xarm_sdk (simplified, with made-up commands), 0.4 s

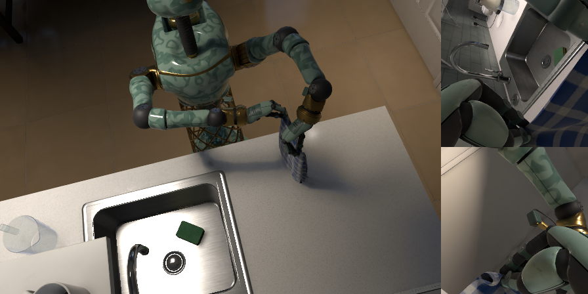R 354 223 1187, 11 72 -68, 9 68 73, 0, tips 11 33 105, 18 41 105, 5 43 105. L 479 226 1188, 37 11 -92, -25 97 2, 0, tips 12 -29 104, 18 -40 105, 3 -38 106. Camera 874 36 2182, -42 -1 -91, 21 97 -11
right.set_servo_cartesian([353.8, 223.3, 1187.0, 133.2, 0.4, 171.8])
right.set_gripper_position(0)
right.move_thumb(10.7, 33.3, 104.5)
right.move_index(17.7, 40.8, 104.5)
right.move_middle(4.5, 43.3, 105.5)
left.set_servo_cartesian([478.8, 226.2, 1187.7, 179.1, 22.9, -166.0])
left.set_gripper_position(0)
left.move_thumb(12.4, -28.5, 104.2)
left.move_index(17.7, -40.4, 104.9)
left.move_middle(3.3, -38.4, 105.9)

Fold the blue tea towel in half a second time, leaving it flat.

right.set_servo_cartesian([351.0, 277.6, 1188.3, 122.1, 0.2, 170.8])
right.move_thumb(17.3, 66.0, 85.4)
right.move_index(15.7, 21.6, 93.3)
right.move_middle(4.2, 31.6, 99.1)
left.set_servo_cartesian([476.5, 281.0, 1188.9, 179.6, 27.9, -163.2])
left.set_gripper_position(6)
left.move_thumb(17.4, -61.5, 87.2)
left.move_index(14.9, -18.1, 91.8)
left.move_middle(5.1, -27.3, 98.6)
